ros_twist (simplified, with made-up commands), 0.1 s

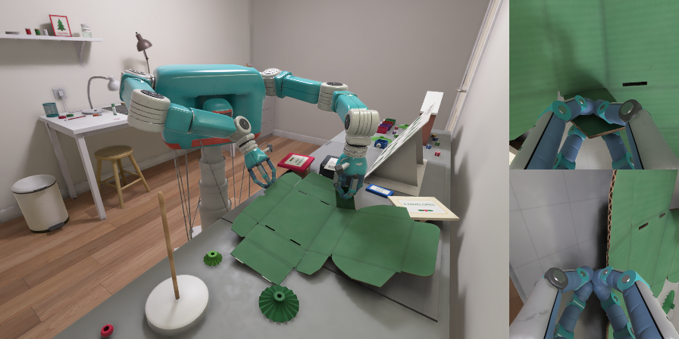R 429 82 58, 55 32 -77, 80 -46 39, 4, tips 0 -10 124, 5 0 121, 0 8 122, -11 0 123. L 616 232 85, 1 -3 -100, -36 -93 3, 1, tips 0 6 122, 7 0 122, 0 -8 122, -7 0 123. Base. Camera 1085 -282 464, -82 38 -43, 42 91 2

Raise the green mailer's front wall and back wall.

right_twist: {linear: {x: -0.004, y: 0.005, z: -0.056}, angular: {x: -0.03, y: -0.23, z: 0.01}}
right_gripper: {position: 0.000}
right_thumb: {thumb_x: 0.000, thumb_y: 0.009, thumb_z: 0.003}
right_index: {index_x: -0.014, index_y: 0.000, index_z: -0.006}
right_middle: {middle_x: 0.000, middle_y: -0.015, middle_z: -0.006}
right_ring: {ring_x: 0.013, ring_y: 0.000, ring_z: 0.001}
left_twist: {linear: {x: -0.039, y: -0.010, z: -0.015}, angular: {x: -0.13, y: 0.11, z: -0.12}}
left_gripper: {position: 0.000}
left_thumb: {thumb_x: 0.000, thumb_y: 0.000, thumb_z: 0.000}
left_index: {index_x: 0.010, index_y: 0.000, index_z: 0.020}
left_middle: {middle_x: 0.010, middle_y: 0.000, middle_z: 0.000}
left_ring: {ring_x: 0.000, ring_y: 0.000, ring_z: 0.000}
cmd_vel: {linear: {x: 0.000, y: 0.000}, angular: {z: 0.00}}
